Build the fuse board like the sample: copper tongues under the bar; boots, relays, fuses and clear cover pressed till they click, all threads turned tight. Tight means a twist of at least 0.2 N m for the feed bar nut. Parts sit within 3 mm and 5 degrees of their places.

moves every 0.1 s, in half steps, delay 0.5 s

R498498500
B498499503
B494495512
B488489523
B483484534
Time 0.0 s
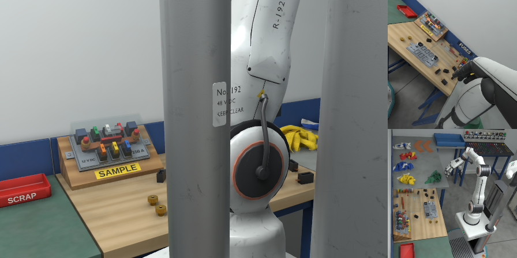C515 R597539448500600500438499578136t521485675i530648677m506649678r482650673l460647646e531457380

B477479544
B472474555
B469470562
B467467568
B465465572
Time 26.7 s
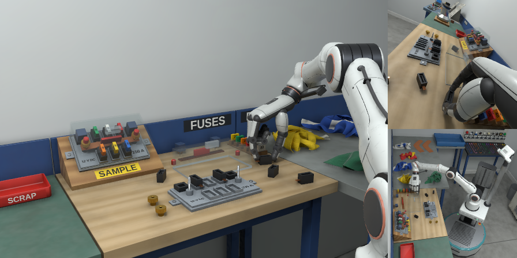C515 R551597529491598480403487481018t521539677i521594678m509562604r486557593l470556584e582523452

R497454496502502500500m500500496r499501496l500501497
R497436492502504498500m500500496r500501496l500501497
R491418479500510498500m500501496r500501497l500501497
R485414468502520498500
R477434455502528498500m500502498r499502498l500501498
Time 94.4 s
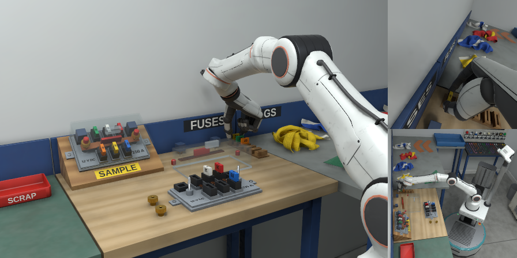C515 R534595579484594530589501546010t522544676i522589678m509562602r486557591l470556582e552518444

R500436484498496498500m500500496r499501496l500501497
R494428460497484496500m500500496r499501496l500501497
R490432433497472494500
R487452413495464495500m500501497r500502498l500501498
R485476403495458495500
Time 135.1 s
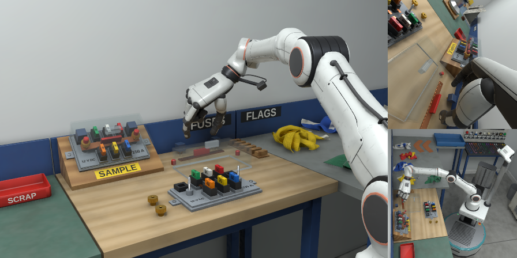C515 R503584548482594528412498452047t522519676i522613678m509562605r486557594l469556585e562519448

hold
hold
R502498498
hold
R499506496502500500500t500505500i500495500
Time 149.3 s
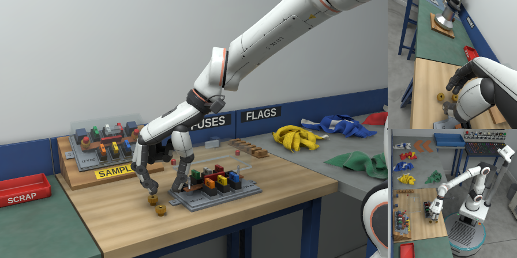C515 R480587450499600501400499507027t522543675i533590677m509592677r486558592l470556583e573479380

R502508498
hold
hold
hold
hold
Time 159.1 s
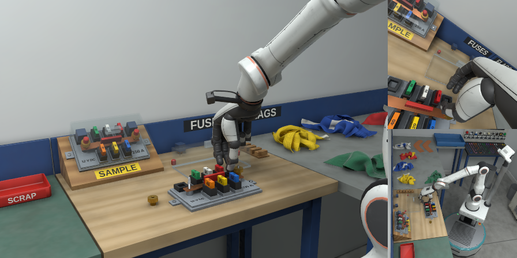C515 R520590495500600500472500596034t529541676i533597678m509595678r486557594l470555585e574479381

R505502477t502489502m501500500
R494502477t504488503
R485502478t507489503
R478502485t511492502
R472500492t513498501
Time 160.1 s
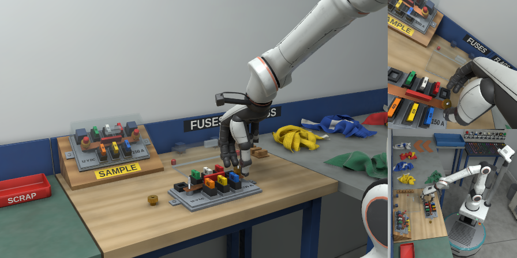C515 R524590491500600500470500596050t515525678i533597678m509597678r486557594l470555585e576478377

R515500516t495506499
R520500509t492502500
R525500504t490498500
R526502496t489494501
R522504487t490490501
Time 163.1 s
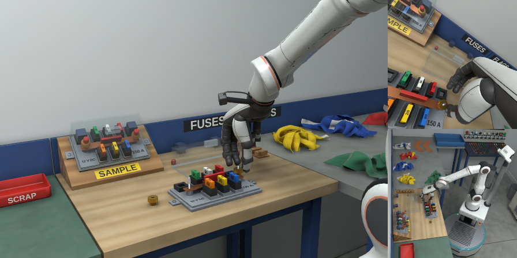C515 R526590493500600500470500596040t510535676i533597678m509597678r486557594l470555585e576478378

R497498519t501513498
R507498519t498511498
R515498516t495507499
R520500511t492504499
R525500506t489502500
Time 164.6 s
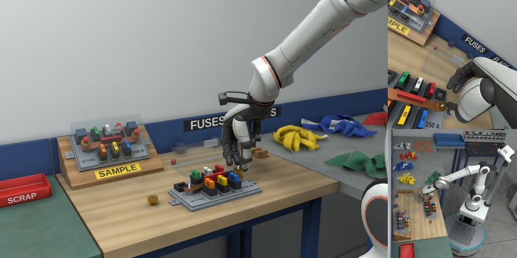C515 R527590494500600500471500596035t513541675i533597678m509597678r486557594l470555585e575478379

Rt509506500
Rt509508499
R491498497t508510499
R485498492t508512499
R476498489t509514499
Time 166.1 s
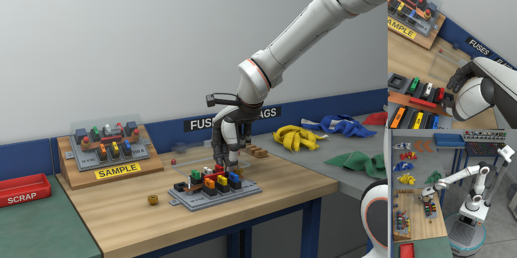C515 R520591493500600500471500596030t527545675i533597678m509597678r486557594l470555585e574479380

R525502494t494489502
R522504485t494487502
R517506479t496485502
R510504474t499484502
R502504471t503486502
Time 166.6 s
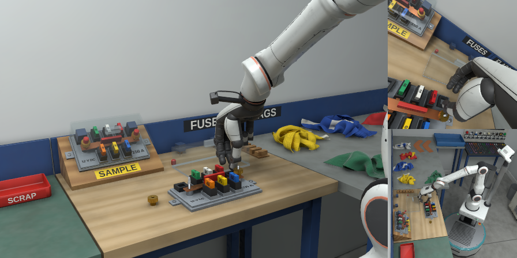C515 R523590498500600500471500596032t525543676i533597678m509597678r486557594l470555585e574479383

R490502475t505492501
R483498480t506498500
R480498487t506503500
R477500493t505506500
R476500502t504509499
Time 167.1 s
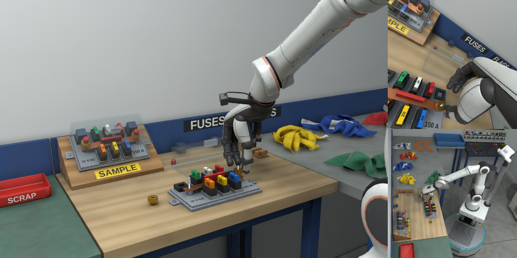C515 R527591494500600500471500596044t515531677i533597678m509597678r486557594l470555585e575479379

R479498509t502510499
R486498514t500511499
R493500519t498510499
R501500522t497510498
R510498523t496508498
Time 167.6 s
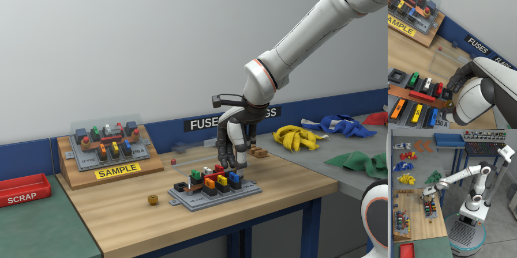C515 R522591491500600500471500596049t523526678i533597678m509597678r486557594l470555585e576478377

R517498518t494504499
R522498513t492501500
R527498506t489501500
R531500501t485500500
R526504488t489494500
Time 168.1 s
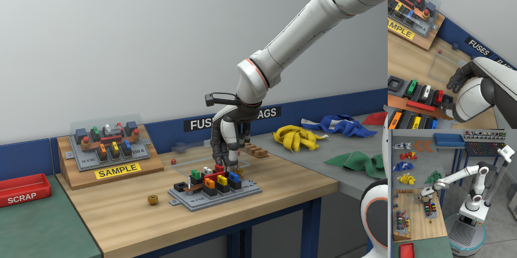C515 R520591495500600500471500596037t527538676i533597678m509597678r486557594l470555585e574479382

R517502481t494491501
R509502478t498490501
R501500478t502491502
R492500477t505494501
R485498480t507496501
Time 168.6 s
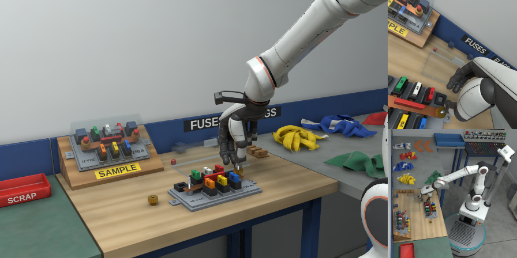C515 R525591497500600500471500596030t518545675i533597678m509597678r486557594l470555585e574479382

R487498480t509500501
R496500474t511503501
R503498477t508506500
R504498487t502504500
Rt499503499
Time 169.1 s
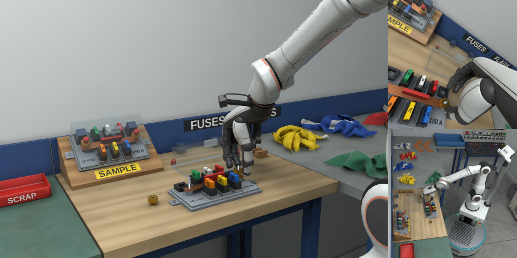C515 R526591491500600500471500596045t513530676i533597678m509597678r486557594l470555585e576478377

R500500500
hold
R500500498498492500500t499504500i500494500m500495500
R502500498498482500500
R502498498500474500500i500494500m500495500
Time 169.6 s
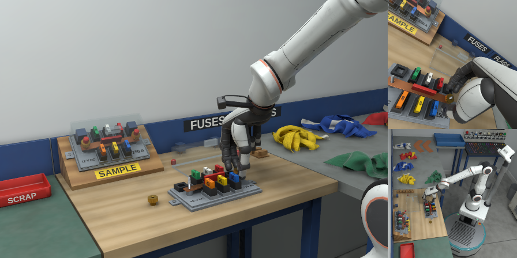C515 R526591487500600500471500596040t523535677i533597678m509597678r486557594l470555585e578478373

R501498496500472500500t500504500i500494500m500495500
R503500495500470500500t500504500i500494500m500495500
R504500497498468500500t500504500i500494500m500495500
R502500498498466500500t500504500i500494500m500495500
R502500498500474502500t500504500i500494500m500495500
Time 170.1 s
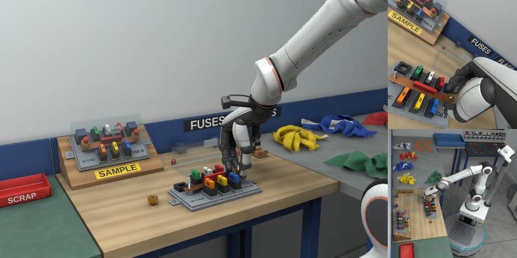C515 R526591487500600499462501593031t521539676i533591678m509593678r486557594l470555585e577478374

Rt500504500i500499499m500495500
Rt500506499i499494498m499497499
R500500498t501517495i498488496m499492496r500500496l500501497
Rt502527490i497483494m499487493l501500496
Rt503529489i497483494m499487493r500500496l501501496
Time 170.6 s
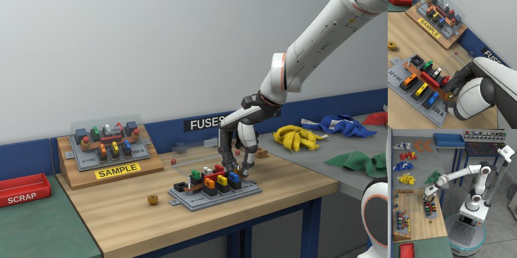C515 R526591486500600499436501577018t522545677i534583679m509585678r486557594l470555585e577478377

Rt502521493i497487496m499491496r500500496l501501496
Rr500500496
R500498498500508500500r500501496l501501497
R500498498500524498500i497487495r500501496l500501497
R500498498500532498500t503522493m500490496r500501496l500501497
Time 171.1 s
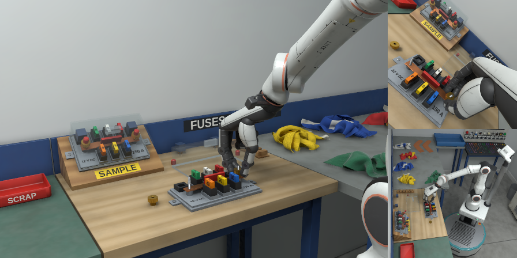C515 R526591486500600499435500576014t521547676i534582678m509583677r486557590l470556581e577478377

R500498498500532500500t504525491i497485494m500489495r500501496l500501497
R500498498500530500500t506528490i496484494m500487494r499501496l500501497
R500498498500530498500t506529489i496483493r499501497
R498498500500530498500r499502498
R498498498502530498500l500501499
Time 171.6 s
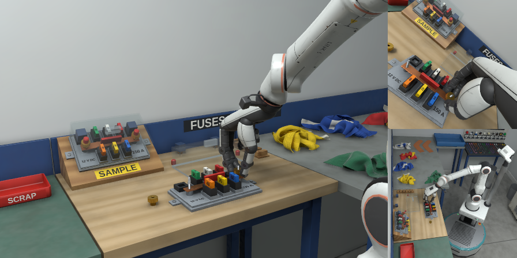C515 R526591486500600499445501583013t520547676i534582679m508583677r486558585l470558576e577478376

R498498498502532500500
R498498500500534500500
R498498500500540498500
R498498500500544498500
R498496500502542498500t508529489m500487494r500501499
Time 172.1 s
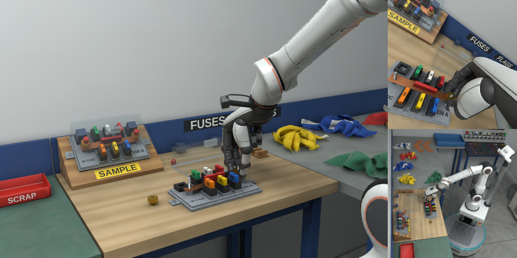C515 R526591486500600498471502596013t519548676i535581678m508583677r486559580l469559573e578478373

R496496501502536498500
R496496501500522498500
hold
R498496500500500500500
hold
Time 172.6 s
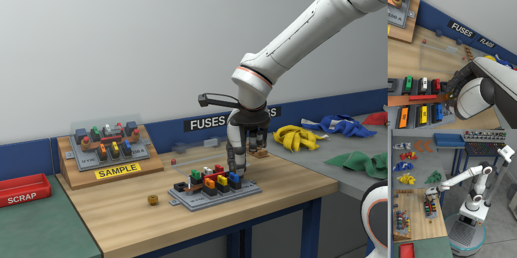C515 R526591486499600499511501599013t519548676i535581678m508583677r486560579l469560572e577478375

hold
Rt507521493i497488495m500490495
Rt502506499i499496499m500497499
Rt500499500i500501500m500501500
Rt500499500i500501500m500501500
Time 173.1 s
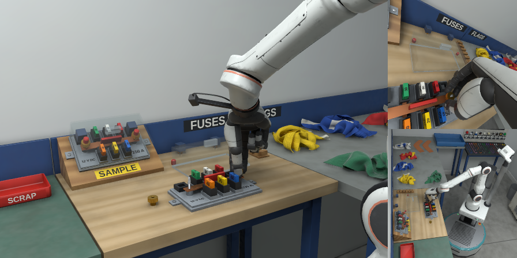C515 R526591486500600499520501598013t519548676i535581678m509583677r486561579l469560572e576478377

R498498500t500499500i500502500m500502500
Rt501499500i500502500m500502500
Rt501496500i499508500m500505500r500499502l500499502
Rt502495500m500505500r500498506l500499504
Rt502497500m500503500r500498505l501498505
Rt502500500r500498509l501497508
R500498500500498500500t501502500r500500506l501499504
R500498500500492500500r500500505l500500502
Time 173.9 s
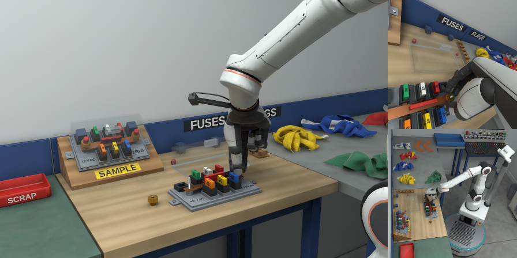C515 R526591486500600499520501598020t519544676i535584678m509587678r486561579l469560572e575478377

R502500498500482500500r500500503l501500502
R502500498500470500500r500500503l500500502
R502500498500462500500r500500503l500500502
R502498498500456502500r500499502l500500502
R502498500500460502500
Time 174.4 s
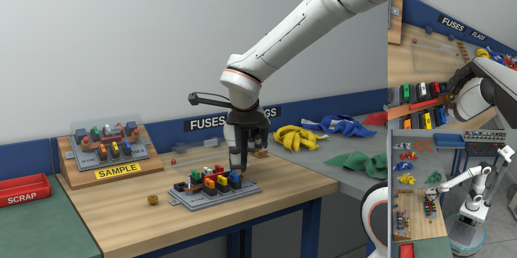C515 R525591486500600499518501598028t521542676i534591678m509591678r486558590l469557580e575478377

R502498500500466502500l501499501
R502498500500470500500l501499501
R502498500500472500500
R502498500500470502500
R502500500500470502500
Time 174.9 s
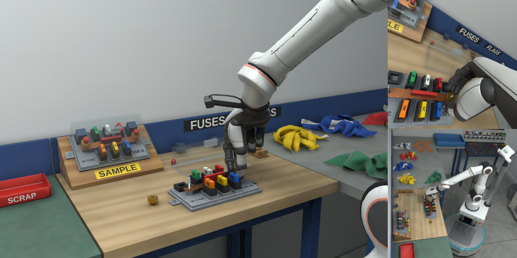C515 R526591486500600499486501599027t521542676i534591678m509591678r486557594l469557583e578478374

R502500500500470502500
R500500498498468500500
R500500498498466500500
R500500500500466502500
R500498500500476502500
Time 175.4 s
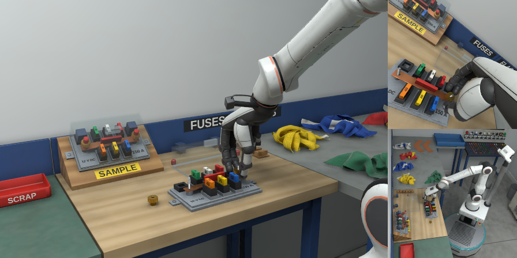C515 R526591486500600499458501591027t521542676i534591678m509591678r486557594l470556584e578478373

hold
hold
hold
Rt500503500i499495500m500496500
Rt500504500i499494500m500495500
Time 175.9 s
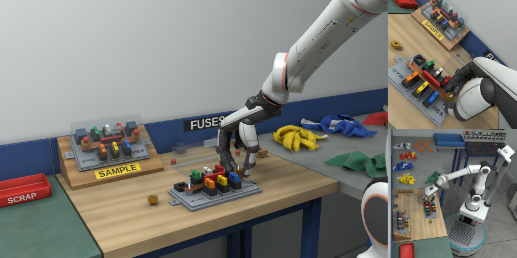C515 R526591486500600500433500574027t521542676i534591678m509591678r486557594l470556584e577478377

Rt500504500i500494500m500495500
Rt500504500i500494500m500495500
Rt500499500i500499500m500495500
Rt500502499i499497499m500499499
Rt501515496i498492497m500494497r500501497l500500498
Rt503527491i498487495m499489494r500500496l501500496
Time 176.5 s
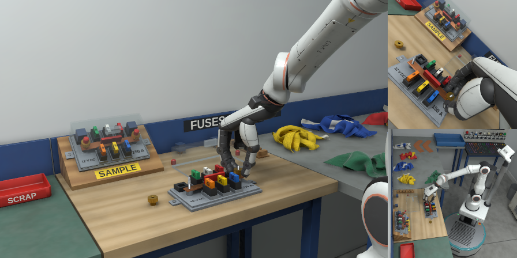C515 R526591486500600499431501573020t521545676i533586678m509587678r486557594l470556584e576478378

R502498500500504500500t503527491i498486495m499488495r500500496l501501496
R500498500500518500500t503527490i498485495m499487494r500500496l501501496
R500498500500530500500t502528490i497485495m500487494r500500496l501501497
R500498500500534500500t503530489i496485495m500486494r500501496l501501497
R500498500502532498500r500501496l500501497
R500498498502530498500r500501496l500501497
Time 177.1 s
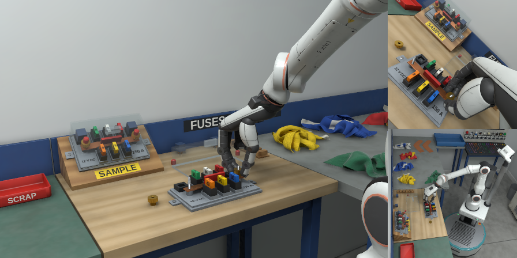C515 R526591486500600499431501573015t522548676i534583678m509584678r486557591l470556582e576478378

R500498498500530500500t507530489i497485494m499485493r499501496l500501497
R500498500500530500500t507527491i498487495m499486494r499501496l500501497
R500498500500530498500t507521493i498490496m499489495
R500498500500532498500t508525492i497489496m499487494r500502498l500501498
R500498500500536500500t508523492i497490496m499488494
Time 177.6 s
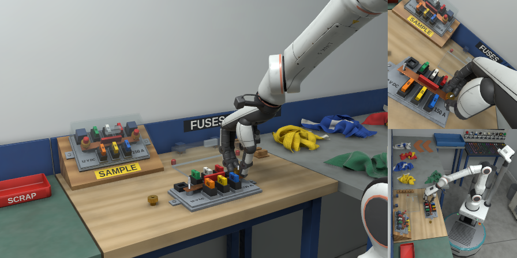C515 R526591486500600499451501587014t519548676i534582678m509584678r486558585l470558577e577478374

R500498500500540500500r500502499
R498498500500540498500t509526491i497488496m499486494
R498498500500540498500t510529490i497486495m499485494
R498498500502532498500t511531489i497485495m499485494
R498498500502516500500i497485494
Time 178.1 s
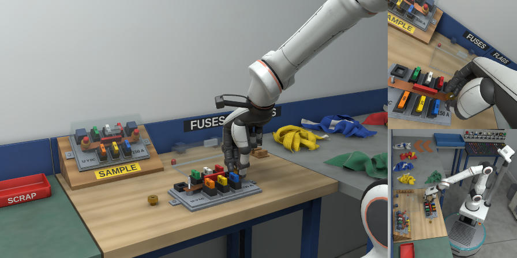C515 R526591486500600499481501598014t518548676i534582678m509585678r486559580l469559572e578478373

R498498500500506500500t512531488
hold
hold
Rt507517495i498492497m500492497
Rt501501500i500499500m500499500
